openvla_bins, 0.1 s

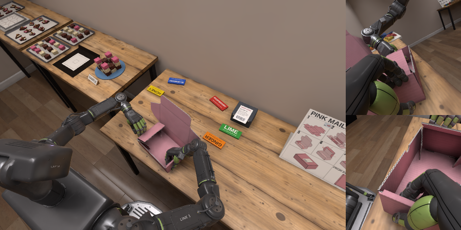R -17 270 1071, -25 86 45, -74 -47 47, 10, tips 14 27 126, 21 50 123, 4 54 123, -12 51 120, -27 55 109. L -205 105 1159, 25 90 37, -61 -15 78, 36, tips 15 -21 125, 21 -73 126, 4 -72 125, -13 -74 122, -27 -75 109. Base. Camera 1842, -8 -60 -80

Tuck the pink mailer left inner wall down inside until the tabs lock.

128 128 128 128 128 128 0 128 128 128 128 128 128 128 128 128 128 128 128 128 128 128 128 128 128 128 128 128 126 128 128 128 128 128 128 128 127 128 128 128 128 128 128 128 128 128 128
